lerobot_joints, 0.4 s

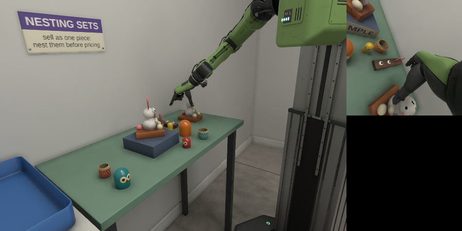R joints -38 65 120 -63 68, 331 -464 110, -5 -33 -94, 92 -38 9, 71, tips 15 -12 123, 15 104 124, 6 44 75, -10 40 66. Torso joints 850. Base. Camera 726 524 376, -32 -90 -29, -94 34 -5
{"j1.pos": -38.5, "j2.pos": 65.3, "j3.pos": 120.1, "j4.pos": -63.0, "j5.pos": 68.1, "grip.pos": 74, "thumb_x.pos": 15.0, "thumb_y.pos": -12.0, "thumb_z.pos": 123.1, "index_x.pos": 15.2, "index_y.pos": 103.6, "index_z.pos": 124.4, "middle_x.pos": 5.7, "middle_y.pos": 43.6, "middle_z.pos": 74.5, "ring_x.pos": -9.9, "ring_y.pos": 40.5, "ring_z.pos": 66.2, "t1.pos": 850.3, "forward.pos": 0.0, "left.pos": 0.0, "turn_left.pos": 0.0}

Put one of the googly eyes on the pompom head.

{"j1.pos": -40.4, "j2.pos": 68.8, "j3.pos": 121.3, "j4.pos": -63.4, "j5.pos": 72.0, "grip.pos": 73, "thumb_x.pos": 15.0, "thumb_y.pos": -11.8, "thumb_z.pos": 123.1, "index_x.pos": 15.9, "index_y.pos": 105.4, "index_z.pos": 124.1, "middle_x.pos": 6.1, "middle_y.pos": 42.9, "middle_z.pos": 75.1, "ring_x.pos": -9.9, "ring_y.pos": 40.5, "ring_z.pos": 66.3, "t1.pos": 811.1, "forward.pos": 0.0, "left.pos": 0.0, "turn_left.pos": 0.0}
